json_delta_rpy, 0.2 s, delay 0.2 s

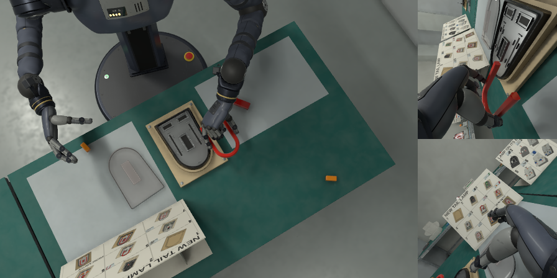R 410 -221 187, 54 83 -14, 84 -54 2, 96, tips 15 -12 123, 21 106 124, 4 106 125, -13 107 122, -28 104 102. L 486 179 90, 64 18 -75, -28 96 -1, 55, tips 15 2 125, 15 -92 126, 6 -45 63, -10 -42 56, -22 -42 51. Base. Camera 827 46 1426, -25 7 -97, 26 97 0

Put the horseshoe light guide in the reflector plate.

{"left": {"position": {"x": -6.6, "y": -34.0, "z": -5.4}, "rotation": {"roll": -0.1, "pitch": -0.4, "yaw": 0.1}, "grip": 0.41}}
